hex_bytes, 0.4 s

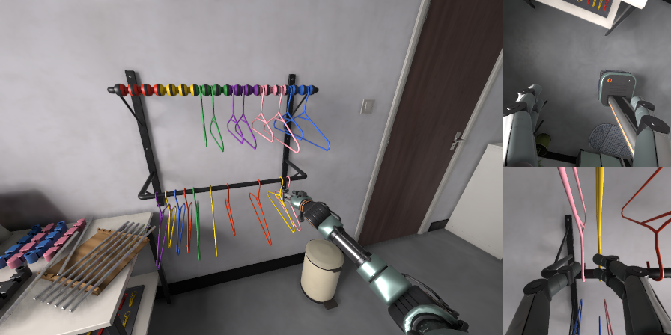R 184 442 733, -18 20 96, -98 0 -18, 17, tips 0 -17 146, 12 17 147, -12 16 147. L -495 289 -36, 0 100 0, 87 0 50, 126, tips 0 75 145, 12 -74 147, -12 -74 147. Base. Head -30 23. Camera 642, 0 39 92, 100 0 0

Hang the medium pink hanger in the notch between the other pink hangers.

90178BA4177979C7E2DE2800800800800800800800800800800800800800800800000800800800800800800800800800800800800800800
